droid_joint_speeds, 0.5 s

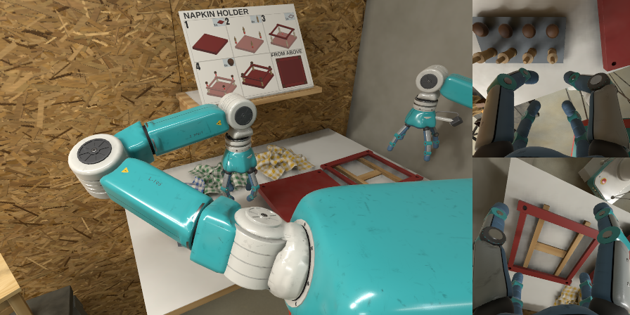R joints 85 55 -58 81 92 -105 -46, 537 -270 159, 0 0 -100, 0 100 0, 126, tips 0 -73 123, 72 0 123, 0 72 123, -72 0 123. L joints 80 83 -52 130 -69 98 23, 334 288 168, -1 0 -100, 70 -72 -1, 48, tips 0 31 124, 31 0 123, 0 -31 123, -31 0 123. Torso joints 376. Base. Camera -271 303 603, 87 -1 -49, -4 -100 -4

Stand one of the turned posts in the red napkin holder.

[0.00, 0.03, 0.02, 0.05, 0.02, 0.00, 0.01, 0.00, 0.000, 0.000, 0.000, 0.000, 0.000, 0.000, 0.000, 0.000, 0.000, 0.000, 0.000, 0.000, 0.00, 0.03, 0.02, 0.05, 0.02, -0.01, 0.02, 0.62, 0.000, 0.000, 0.000, 0.000, 0.000, 0.000, 0.000, 0.000, 0.000, 0.000, 0.000, 0.000, 0.000, 0.078, -0.002, -0.041]
